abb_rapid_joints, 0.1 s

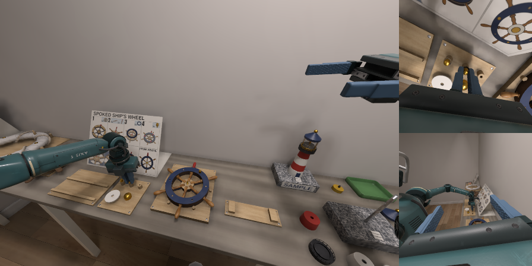R joints 49 46 13 108 -54 86 -26, 374 -246 486, 19 98 -7, 97 -18 13, 110. L joints 83 47 -98 79 -92 77 33, 530 300 38, 0 0 -100, 1 -100 0, 11. Torso joints 378. Base. Camera 120 -2 522, 86 -2 -51, -2 -100 0
T_ROB_R: MoveAbsJ [48.8,46.4,13.4,108.0,-54.2,86.0,-25.6], vmax, fine, tool0;
T_ROB_R: g_MoveTo 110.0;
T_ROB_L: MoveAbsJ [83.4,46.9,-98.0,79.1,-91.8,76.5,33.1], vmax, fine, tool0;
T_ROB_L: g_MoveTo 11.4;
Set_torso [378.2];
Set_base [0.0,0.0,0.0];

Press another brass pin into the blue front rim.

T_ROB_R: MoveAbsJ [48.7,46.4,13.5,108.0,-54.2,86.1,-25.7], vmax, fine, tool0;
T_ROB_L: MoveAbsJ [85.5,46.9,-97.1,80.2,-91.1,79.1,33.5], vmax, fine, tool0;
T_ROB_L: g_MoveTo 0.4;
Set_base [-0.1,0.2,0.0];
